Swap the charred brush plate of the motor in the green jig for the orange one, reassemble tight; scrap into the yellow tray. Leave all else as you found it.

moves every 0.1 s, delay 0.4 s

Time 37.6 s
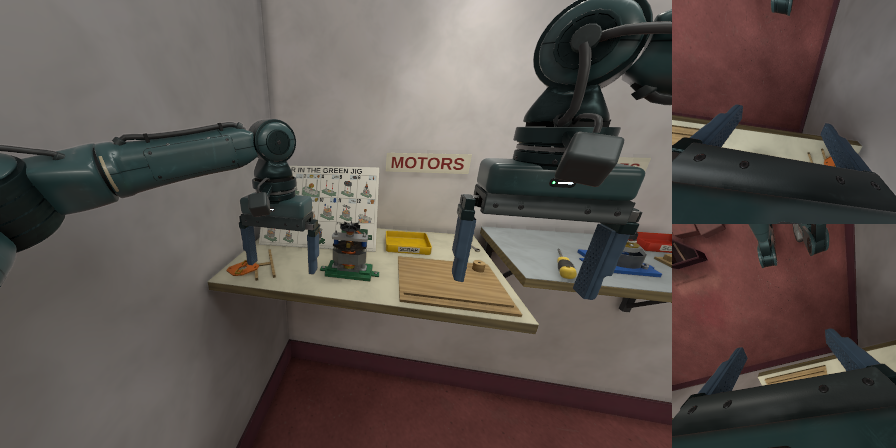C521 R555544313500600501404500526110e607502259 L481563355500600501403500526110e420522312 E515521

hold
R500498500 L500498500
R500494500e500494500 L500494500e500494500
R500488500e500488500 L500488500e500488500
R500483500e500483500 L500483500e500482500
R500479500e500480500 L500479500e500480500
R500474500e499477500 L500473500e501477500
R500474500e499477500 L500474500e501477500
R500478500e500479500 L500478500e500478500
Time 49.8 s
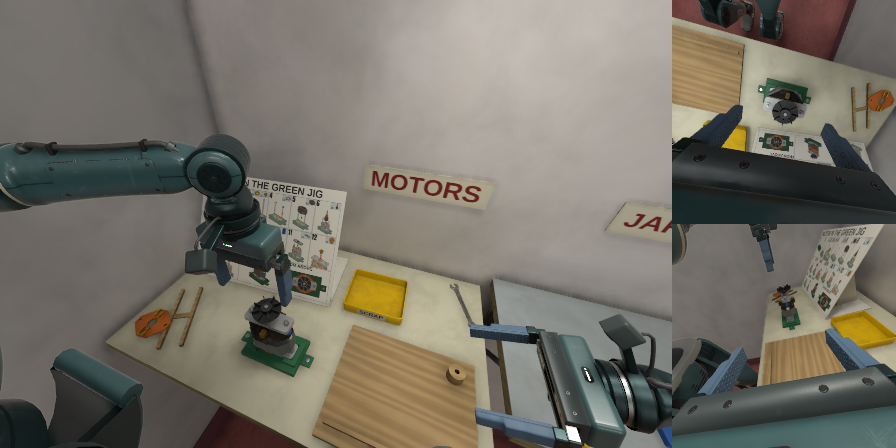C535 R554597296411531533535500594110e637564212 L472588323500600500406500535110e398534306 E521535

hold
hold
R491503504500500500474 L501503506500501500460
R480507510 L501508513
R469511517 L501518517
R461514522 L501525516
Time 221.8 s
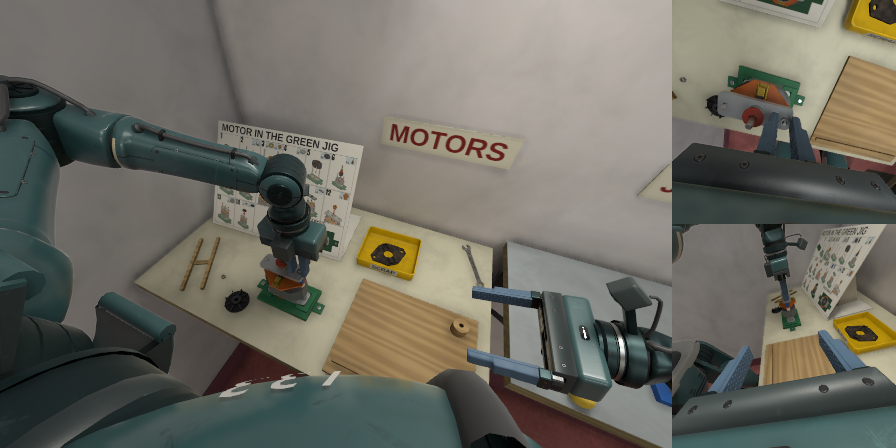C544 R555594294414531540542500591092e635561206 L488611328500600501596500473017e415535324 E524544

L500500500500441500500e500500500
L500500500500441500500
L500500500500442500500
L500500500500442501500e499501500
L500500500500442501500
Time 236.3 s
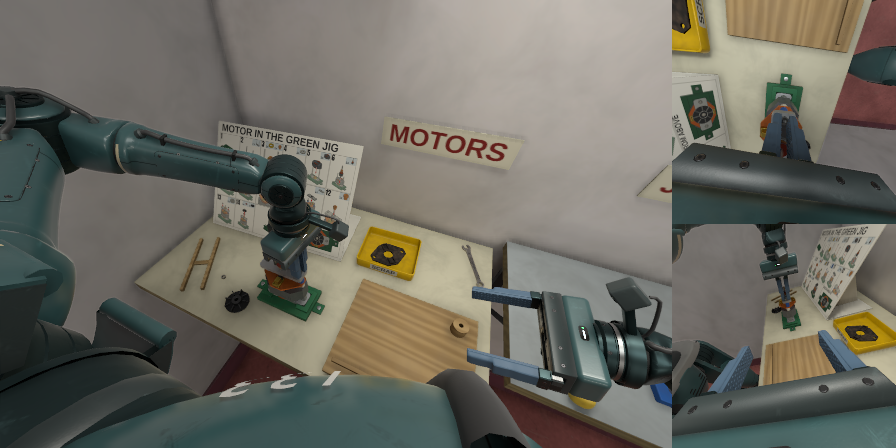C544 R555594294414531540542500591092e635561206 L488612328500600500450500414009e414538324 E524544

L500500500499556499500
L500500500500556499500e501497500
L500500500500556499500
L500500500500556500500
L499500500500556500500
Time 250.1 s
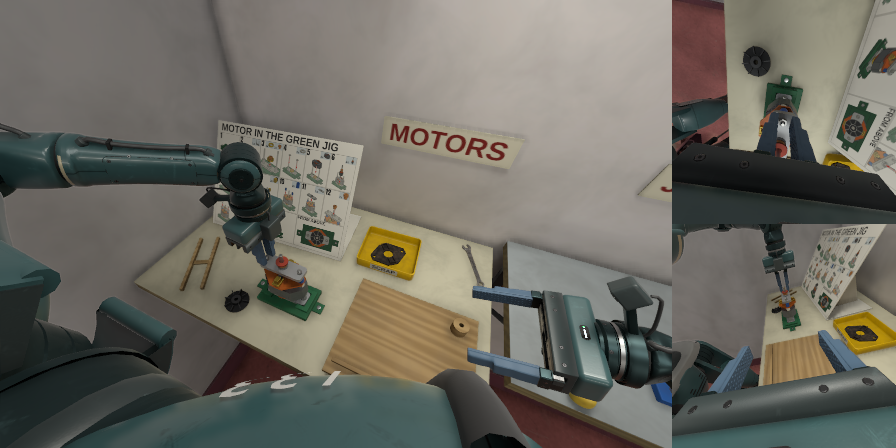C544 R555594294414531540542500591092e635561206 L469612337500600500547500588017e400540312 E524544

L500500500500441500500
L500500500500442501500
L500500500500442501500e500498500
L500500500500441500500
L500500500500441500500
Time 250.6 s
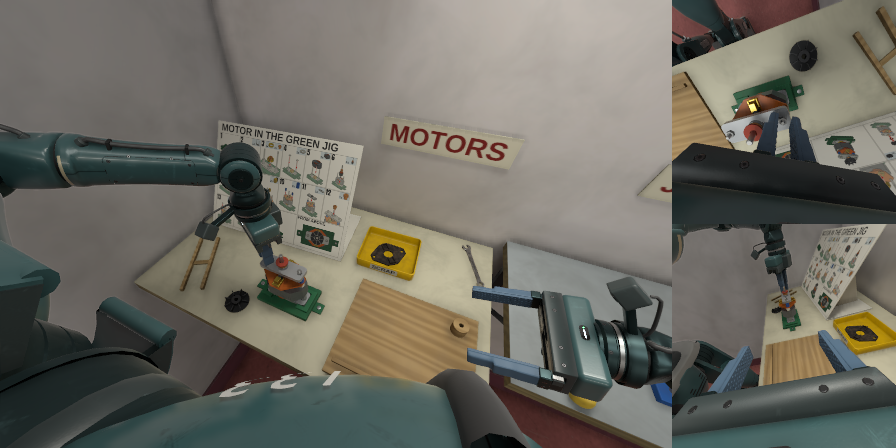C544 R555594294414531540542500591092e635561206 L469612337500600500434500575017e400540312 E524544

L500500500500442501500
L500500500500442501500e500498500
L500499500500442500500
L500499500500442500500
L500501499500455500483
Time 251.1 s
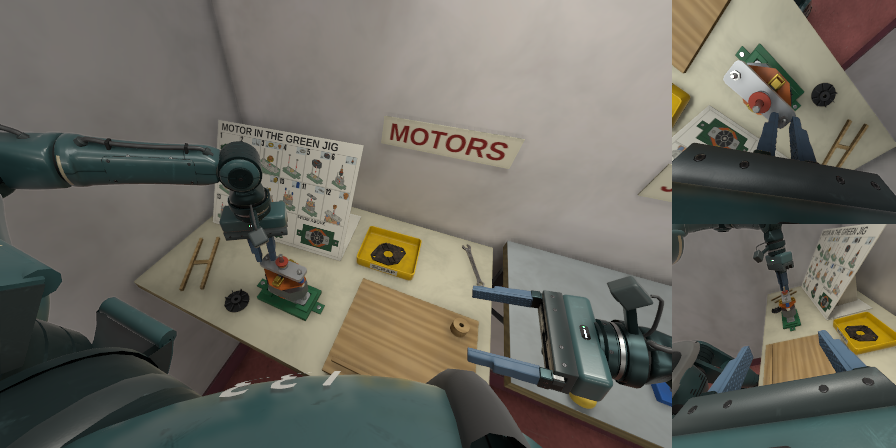C544 R554594294414531540542500591092e635561206 L469611337500600500403500476017e400541312 E524544

L500500500500478500500
hold
hold
L500500501500514500500
L500500501500537500500
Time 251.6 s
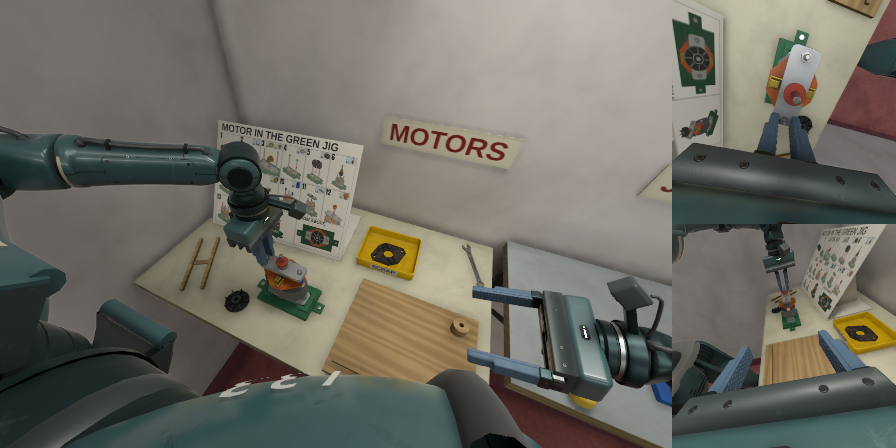C544 R555594294414531540542500591092e635561206 L469611337501600499469500405012e400541312 E524544

L500500501500552500500e501497501
L500500500500557499500
L500500500500558499500
L500500500500558499500
L500500501500559500500e501497501
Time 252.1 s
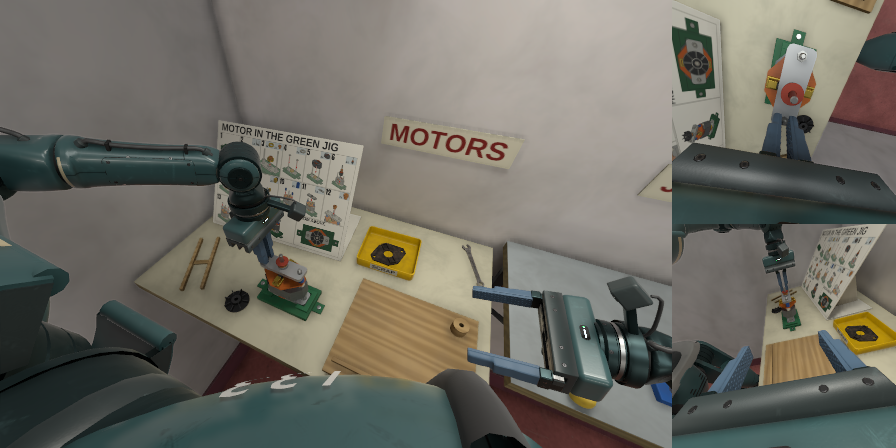C544 R555594294414531540542500591092e635561206 L469611337500600499460499408009e400541312 E524544

L500500501500559500500
L499500501500559499500
L499500500500558499500
L499500500500558499500e500498499
L499500501500558500500
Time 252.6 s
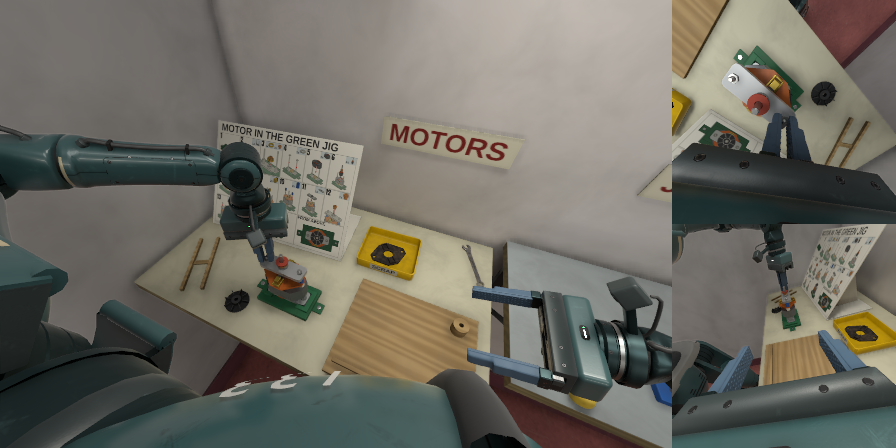C544 R554594294414531540542500591092e635561206 L469612337500600499400500502009e400541312 E524544

L499500501500558500500
L499500501500558499500
L499500501500558499500e499498499
L499500501500559499500
L499500501501559500500
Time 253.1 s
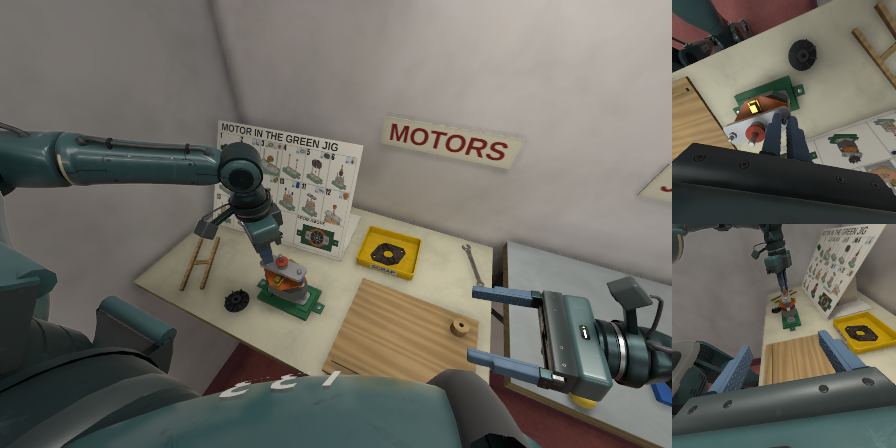C544 R554594294414531540542500591092e635561206 L469611337500600500446500584009e400540312 E524544

L499500501501558499500
L499500502500558499500e500498499
L499500502500558500500
L499500502501558500500
L499500501501558499500
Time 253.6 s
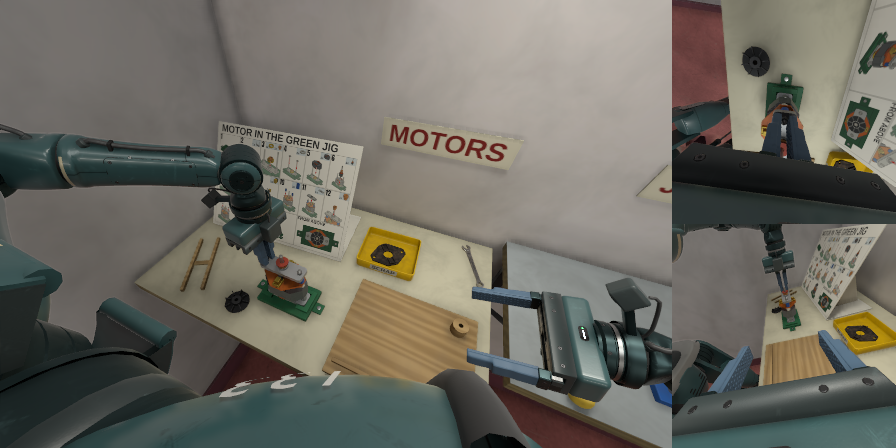C544 R554594294414531540542500591092e635562206 L469612337500600500560500580009e400541312 E524544

L499500501501558499500e498498498
L500500502500558499500
L500500502500545499500
L500500501500522499500
hold
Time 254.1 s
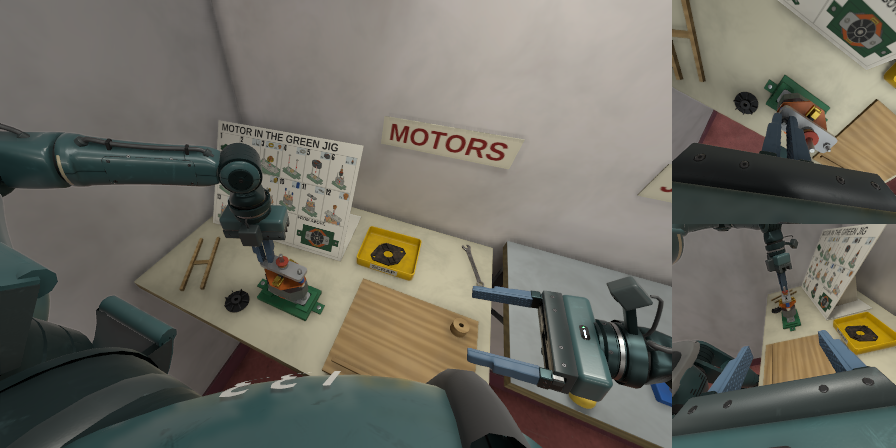C544 R554594294414531540542500591092e635561206 L469612337500600500599500484009e400540312 E524544

hold
L500500501500499500510
L500500501500499500508
hold
hold
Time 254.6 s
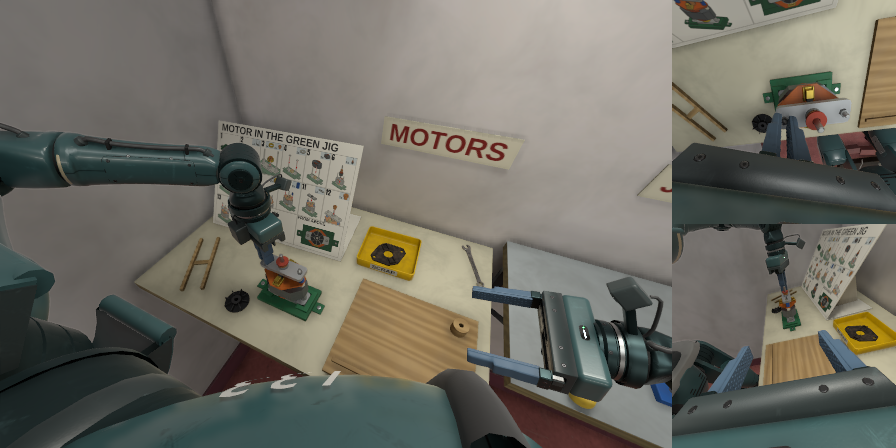C544 R555594294414531540542500591092e635561206 L469612337500600500570500429009e400540312 E524544

L500500499500496500500
L500500500500476500500
L500500500500454500500
L500500500500444501500e500498500
L500500500500442501500
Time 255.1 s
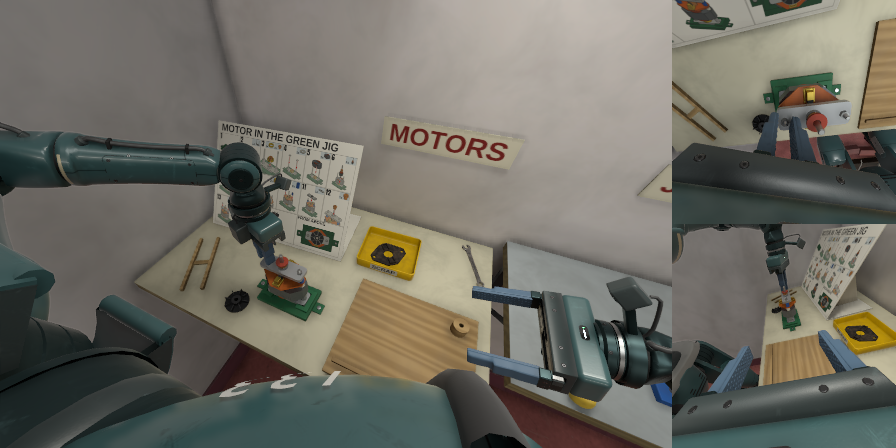C544 R555594294414531540542500591092e635561206 L469612337500600500571500430017e400540312 E524544

L500500500501442501500
L499500500500442501500
L500500500500442500500e500500500
L500500500500441500500
L500500500500442501500
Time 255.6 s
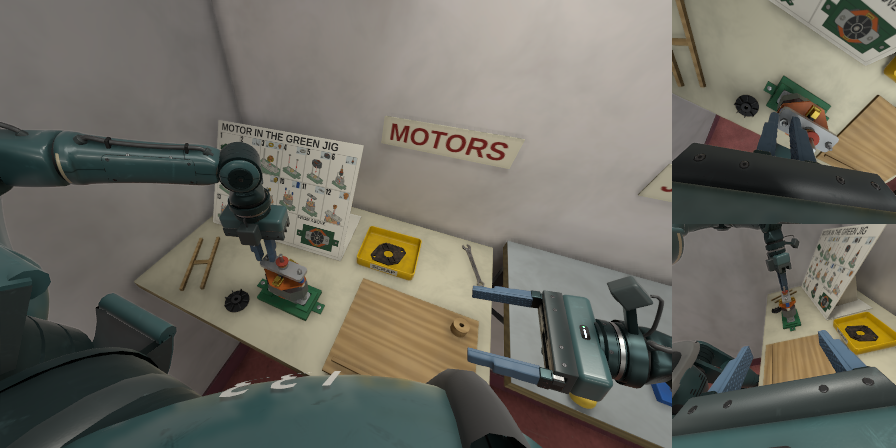C544 R554594294414531540542500591092e635561206 L469611337500600500600500500017e400539312 E524544

L500500500500442501500e501500501
L500500500500441501500
L500500500500442500500
L500500500500442500500e501499500
L500500500500442501500
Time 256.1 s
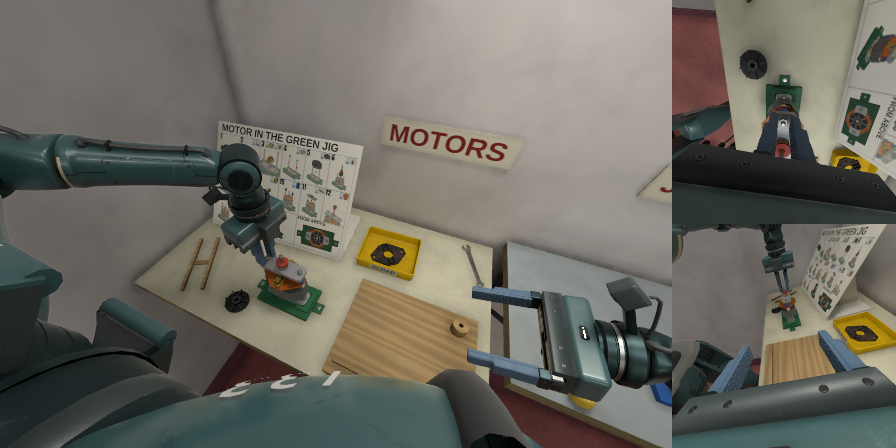C544 R555594294414531540542500591092e635562206 L469612337500600500546500589017e400541312 E524544

L500500500500441501500
L500500500500441500500
L500500500500442500500e500499499
L500500499500442501500
L500500500500442501500
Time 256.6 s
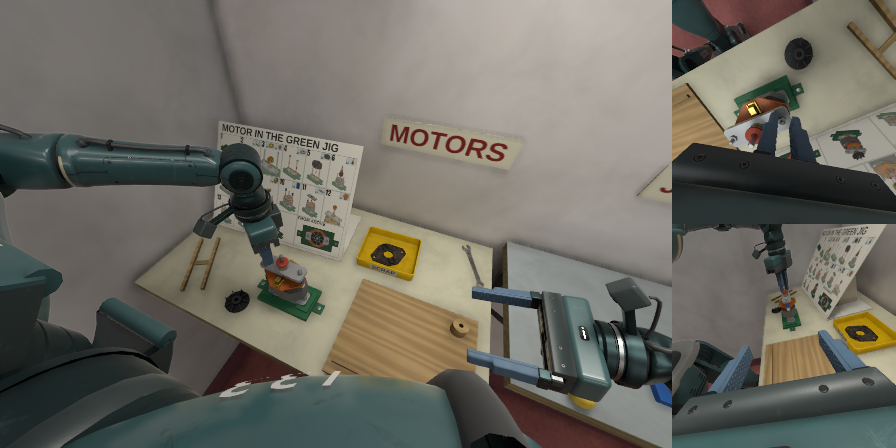C544 R555594294414531540542500591092e635562206 L469612337499600500443500582017e400541312 E524544

L500500500500441500500
L500500500500441500500e500498499
L500500500500442501500
L500500500500442501500
L500500500500446500483
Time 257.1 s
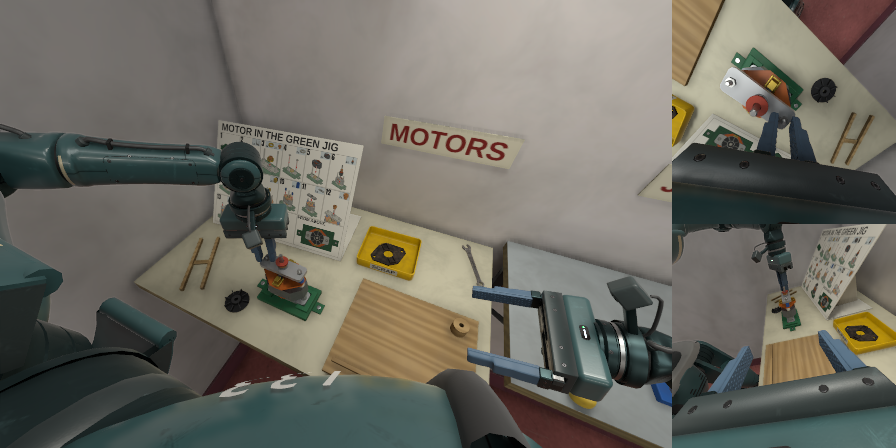C544 R554594294414531540542500591092e635561206 L469612337500600499401499487017e400541312 E524544

L500500500500466500500
L500500500500487500500
hold
L500500501501504500500
L500500501501525500500
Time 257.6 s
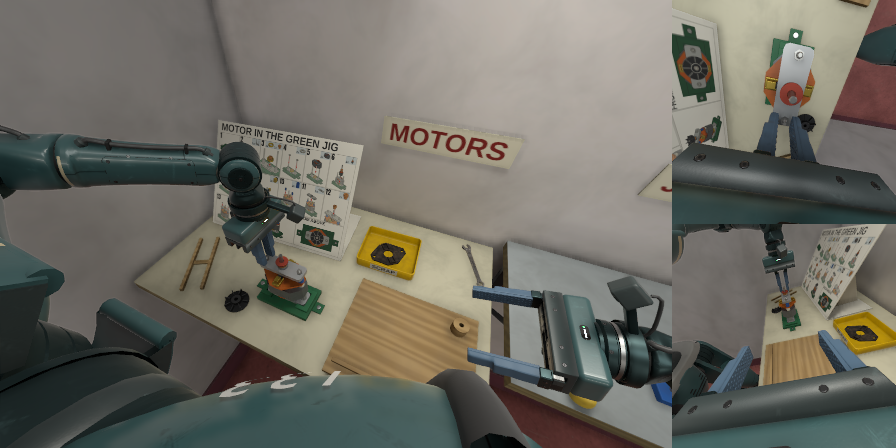C544 R554594294414531540542500591092e635561206 L469612337500600499464499407016e400541312 E524544

L500500501500546500500e503498502
L500500501500556500500
L500500500500558499500
L500500500500559499500
L500500500500559500500e502497501
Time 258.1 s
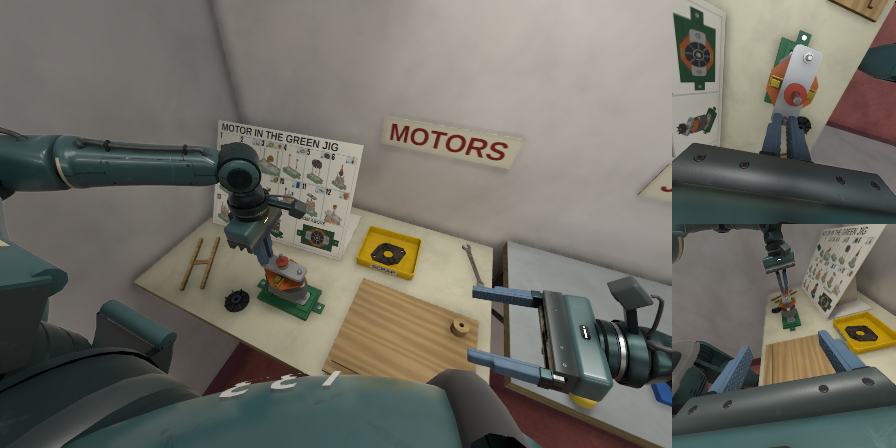C544 R555594294414531540542500591092e635561206 L469611337500600500460500408009e399541312 E524544

L500500500500559500500
L500500500500558500500
L499500500500558500500
L499500500500559499500e500499499
L499500500500559499500
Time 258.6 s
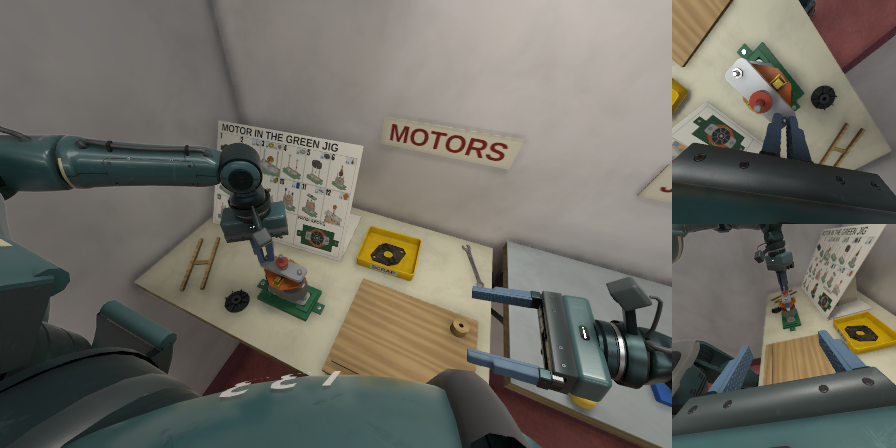C544 R555594294414531540542500591092e635561206 L469612337500600500400500491009e400541312 E524544

L499500501500558500500
L499500501500558500500
L498500501500558500500e499497499
L498500501500558500500
L499500501500559500500
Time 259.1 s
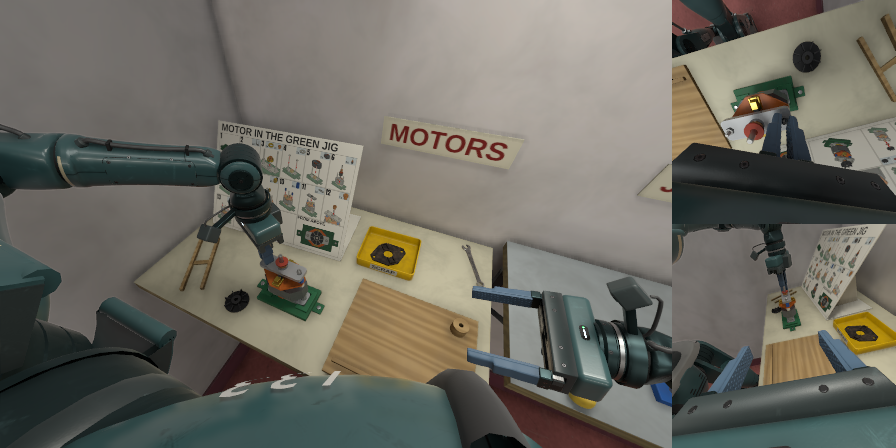C544 R554594294414531540542500591092e635561206 L469612337500600500447500585009e400540312 E524544

L499500501500558500500
L499500502500558499500e500498499
L499500502500558499500
L499500502501557499500
L499500502501558499500
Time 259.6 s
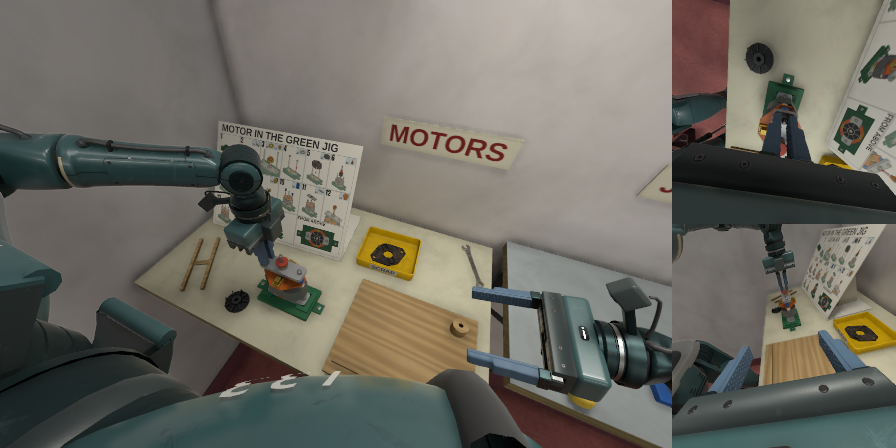C544 R554594294414531540542500591092e635562206 L469612337500600500550500586009e400541312 E524544

L499500502501558499500e499498499
L499500502501558499500
L500500502501555499500
L500500502500534499500
hold
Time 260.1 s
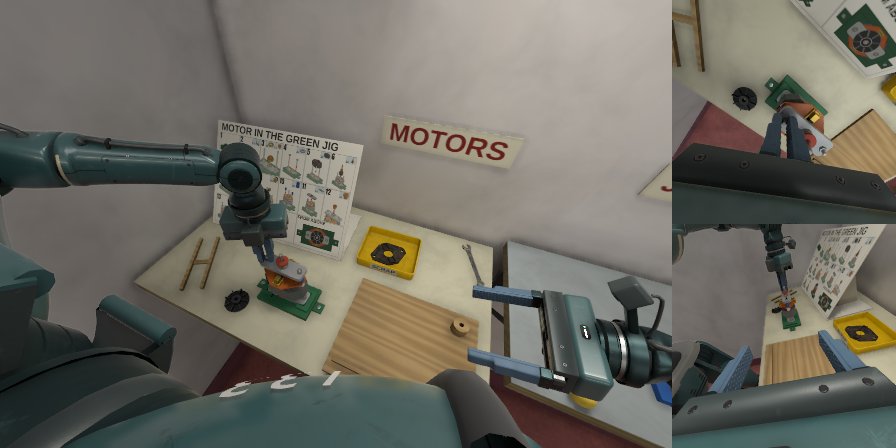C544 R555593294414531540542500591092e635561206 L469611336500600500600500495009e400540312 E524544

hold
L500500501501500500500
hold
hold
L500500501500499500510
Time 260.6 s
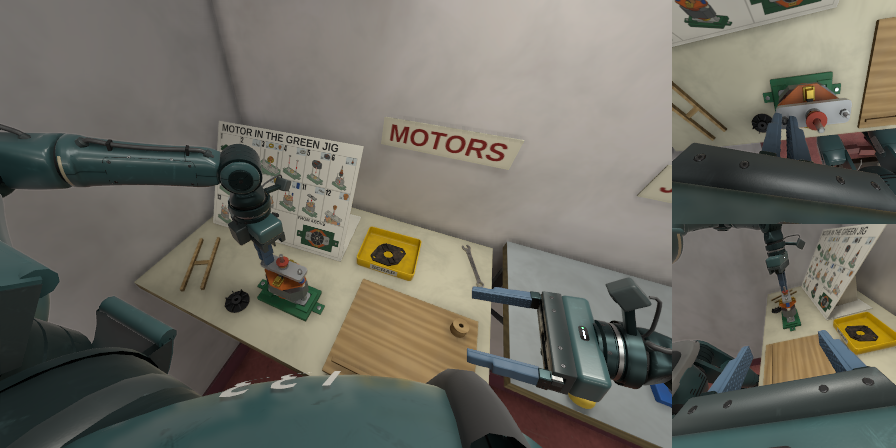C544 R554594294414531540542500591092e635562206 L469612337500600499571499429009e400540312 E524544

L500500501500499500508
hold
hold
L500500500500496500500
L500500500500476500500
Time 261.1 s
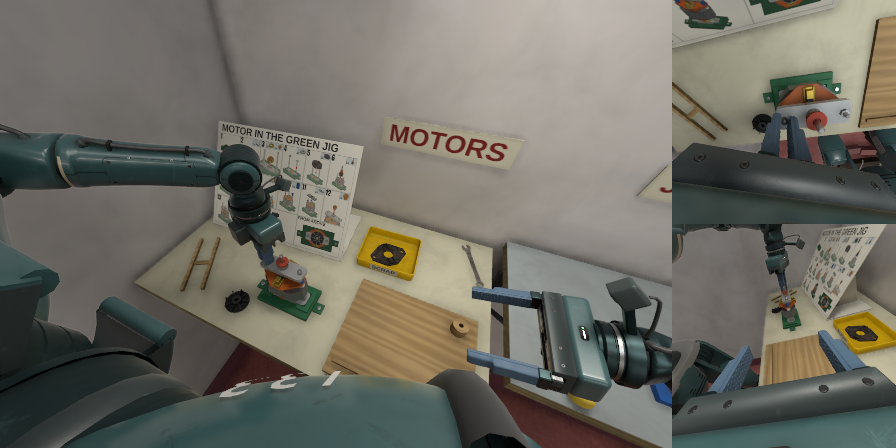C544 R554594294414531540542500591092e635562206 L469612337500600500571500429015e400540312 E524544

L500500500500454500500e499498499
L500500500500444500500
L500500500500442501500
L500500500500441501500
L500500500500442501500e500499500
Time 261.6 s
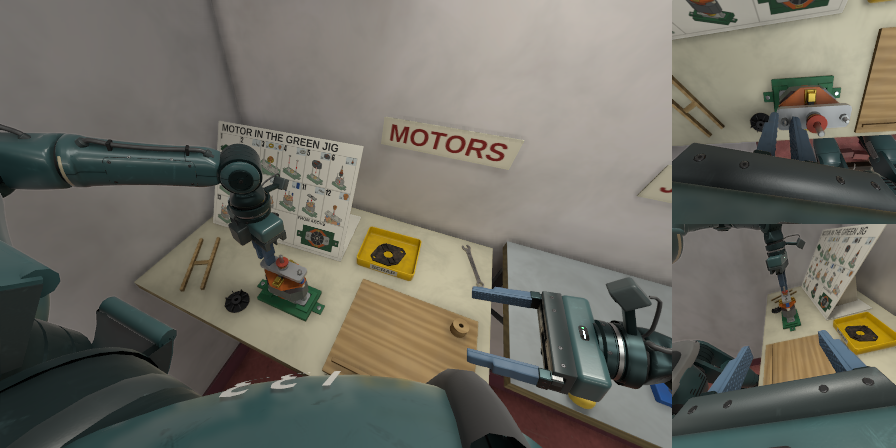C544 R555594294414531540542500591092e635562206 L469612337500600500580500441017e400540312 E524544

L500500500500442501500
L500500500500442501500
L500500500500441501500
L500500500501441500500e499498499
L500500500501442500500
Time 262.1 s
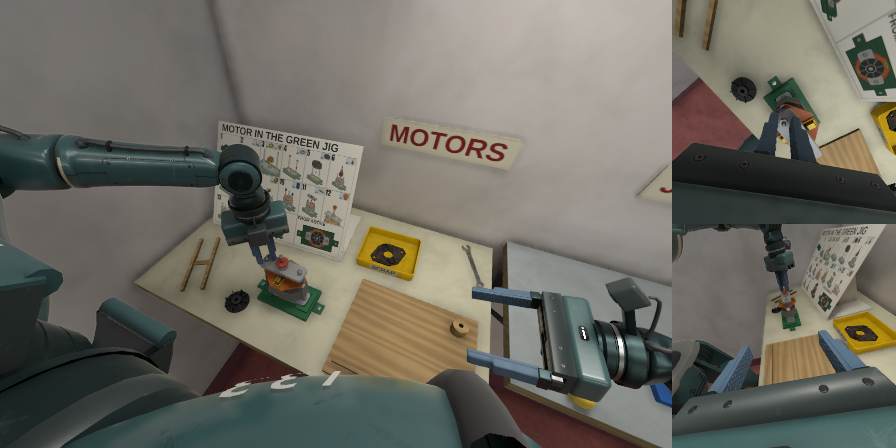C544 R555594294414531540542500591092e635562206 L469612337500600500591500542017e400540312 E524544

L500500500500442500500
L500500500499441501500
L500500500499442501500
L500500500500441501500e500498500
L500500500500442500500
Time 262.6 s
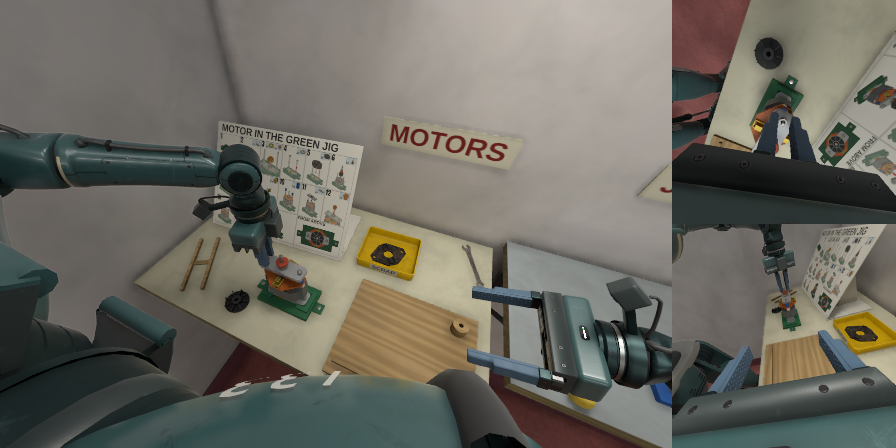C544 R555594294414531540542500591092e635562206 L469612337500600501505499600017e400540312 E524544

L500500500500442500500
L500500500500441501500
L500500500500442501500e500499500
L500500500500442501500
L500500500500442500500
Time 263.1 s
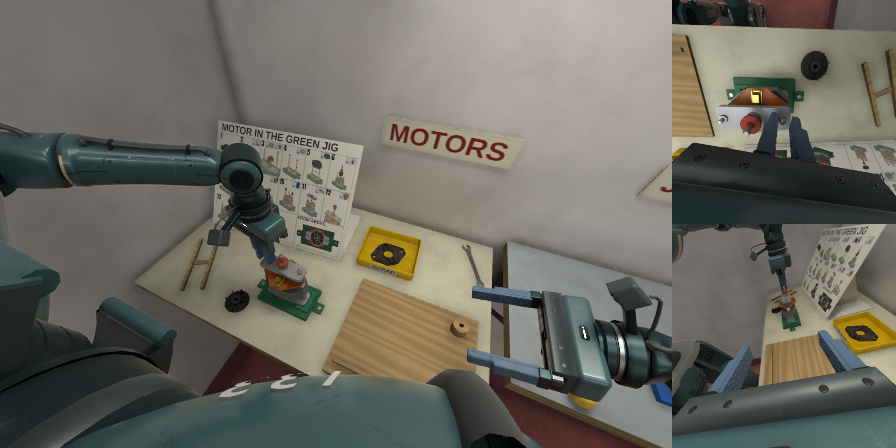C544 R554594294414531540542500591092e635561206 L469612337500600500413500550017e400540312 E524544

L500500500501442500500
L500500500500442501500e499499499
L500500500500446501483
L501500500500466500500
L500500500500487500500
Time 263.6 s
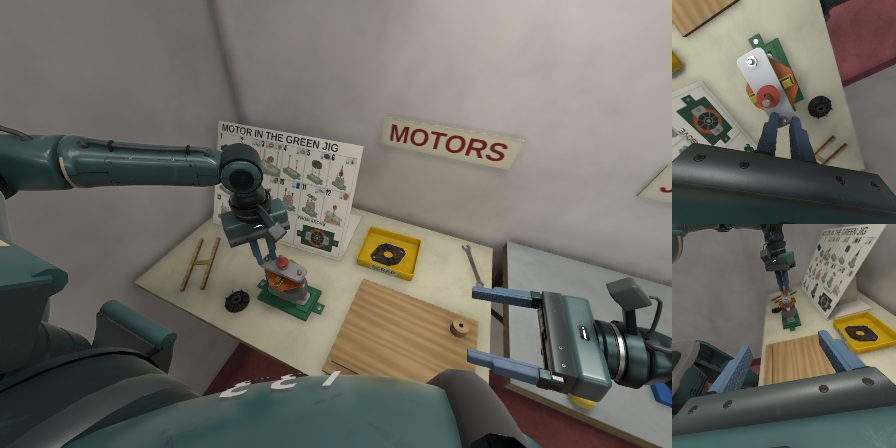C544 R555594294414531540542500591092e635562206 L469612337500600499416500446017e400541312 E524544

hold
L500500500500504500500
L500500500500525500500
L500500500500547500500
L500500500500556500500e502497501
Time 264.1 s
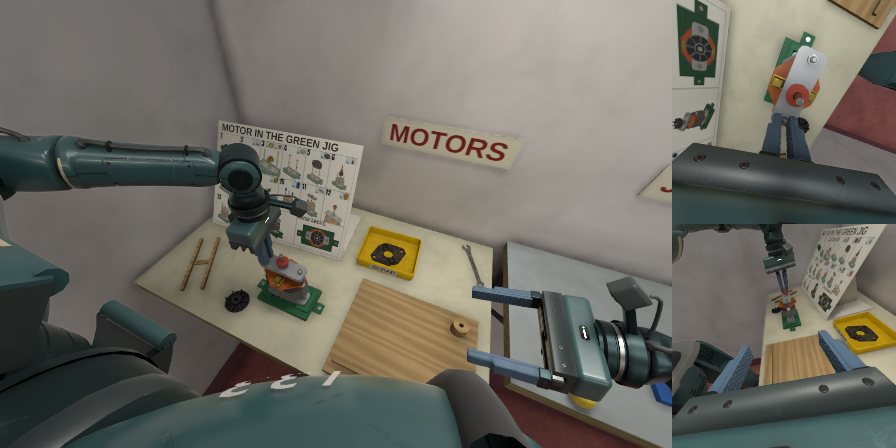C544 R555594294414531540542500591092e635561206 L469612337500600500474500403009e400541312 E524544

L500500500500557500500
L500500500499558500500
L500500500499558500500
L500500500500559500500e500498500
L500500500500558499500
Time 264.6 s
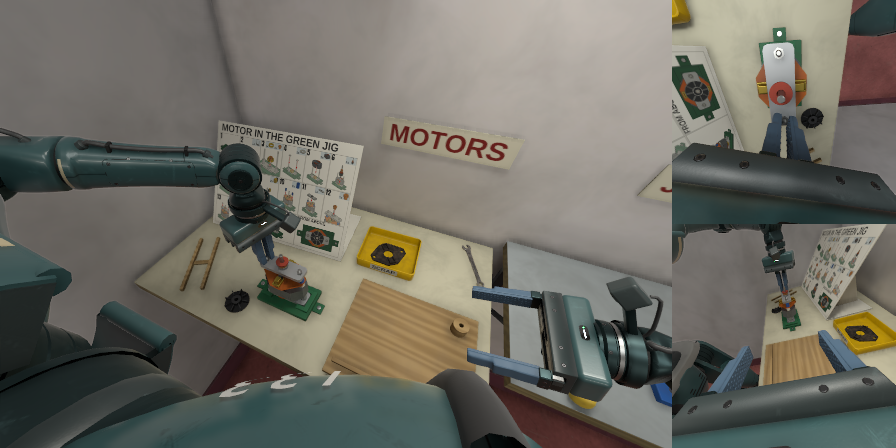C544 R555594294414531540542500591092e635561206 L469612337500600500426500433009e400541312 E524544

L499500500499558499500
L499500500500559500500
L499500500500558500500e501497500
L499500501500558500500
L499500501500559500500
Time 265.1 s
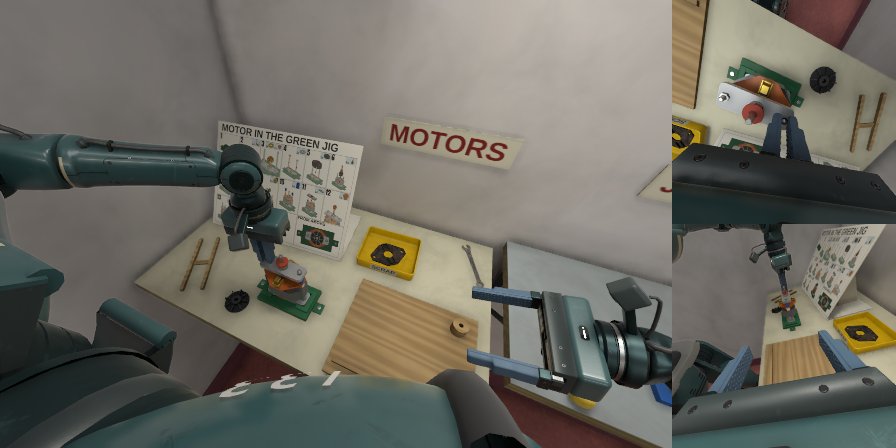C544 R554594294414531540542500591092e635562206 L469612337500600500406500534009e400541312 E524544

L498500501500559499500
L498500501500559499500e500498499
L499500501500558500500
L499500501501558500500
L498500502501558500500
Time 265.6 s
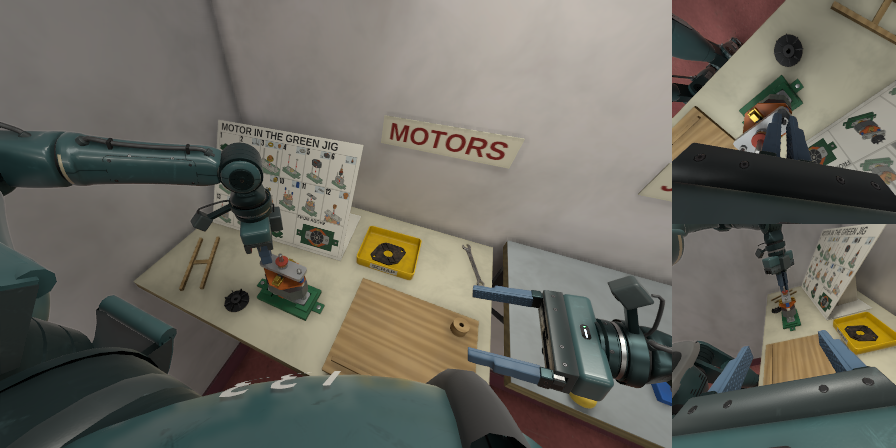C544 R554593294414531540542500591092e635561206 L470612337499600500487500599009e400540312 E524544

L499500502500558499500
L499500502500558499500e501498500
L499500502501558499500
L499500502501559499500
L499500502501558499500
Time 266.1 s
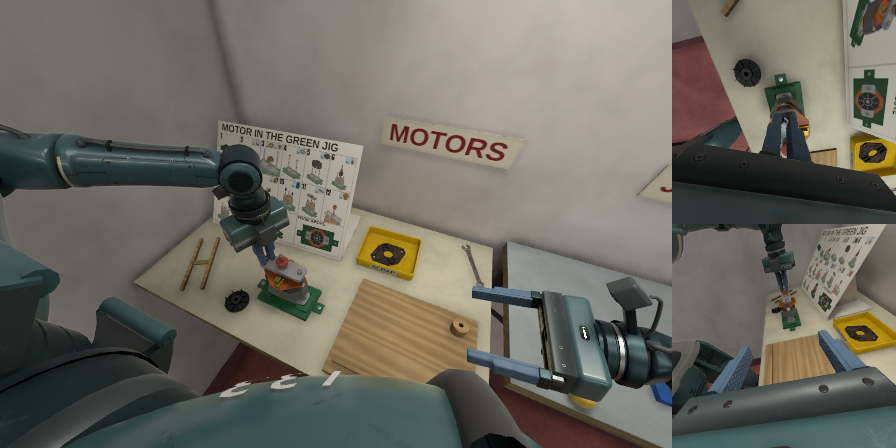C544 R554594294414531540542500591092e635561206 L469612336500600500582500557009e400540312 E524544

L500500502501554499500e500497499
L500500502501534499500
hold
hold
hold
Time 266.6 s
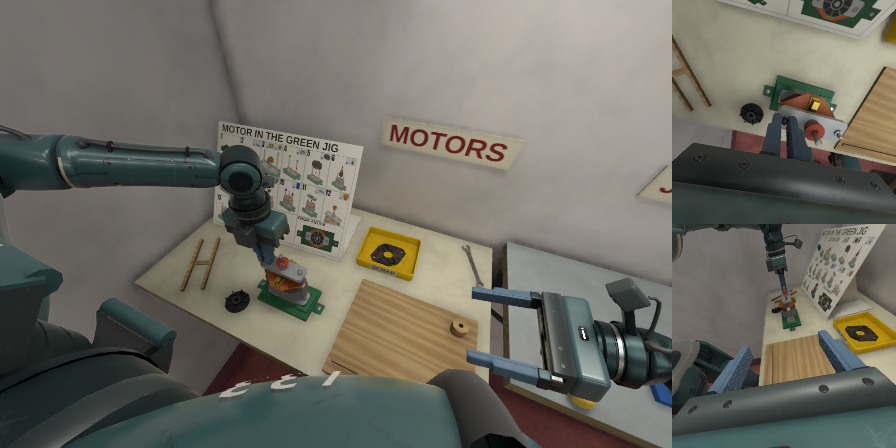C544 R554594294414531540542500591092e635562206 L469613336500600500589500453009e400541312 E524544

L500500502500500500510
L500500502500500500508
L500500501
hold
L500500499500495500500
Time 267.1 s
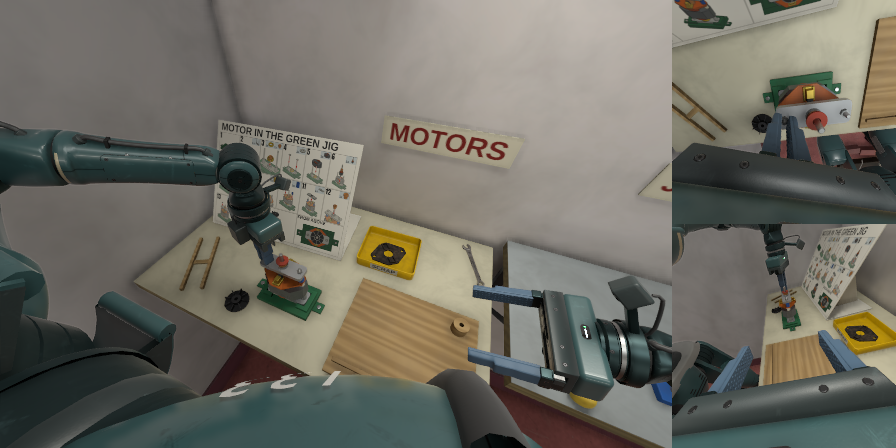C544 R555593294414531540542500591092e635561206 L469612337500600500570500429009e400539312 E524544

L500500500500475500500
L500500500500454500500
L500500500500444501500
L500500500500442501500
L500500501501442501500e501499501
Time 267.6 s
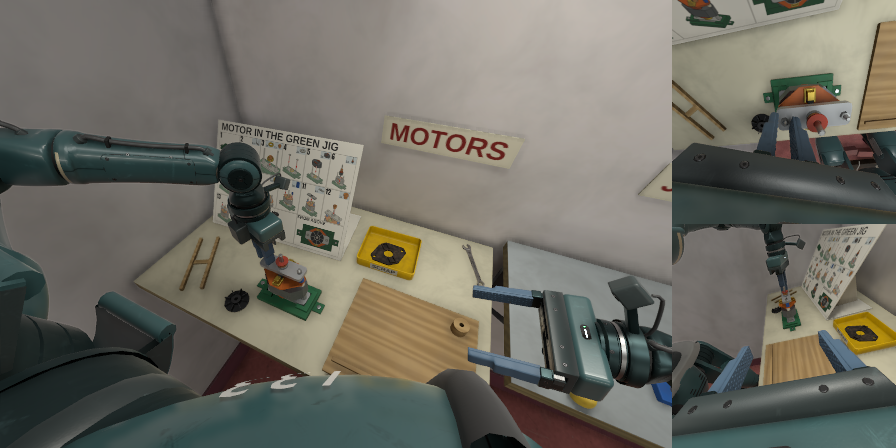C544 R555593294414531540542500591092e635561206 L469612337500600500576500434017e400539312 E524544

L500500500501441501500
L500500500500441500500
L500501500500442500500e501499500
L500500500500442500500
L500499500500442501500
